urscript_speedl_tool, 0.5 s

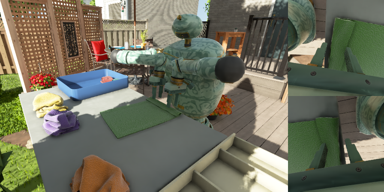R 82 391 917, -6 99 -11, 74 11 67, 43. L 155 391 804, -10 99 -3, -84 -10 -53, 43. Base. Camera 1232, 0 39 92, 100 -1 0

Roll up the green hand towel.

speedl(in_tool([0.002, -0.005, 0.049, 0.02, 0.00, -0.04]), a=5) # right
rq_move(176) # right
speedl(in_tool([0.001, -0.002, 0.046, -0.03, 0.00, -0.02]), a=5) # left
rq_move(177) # left
set_base([0.000, 0.000, 0.000])
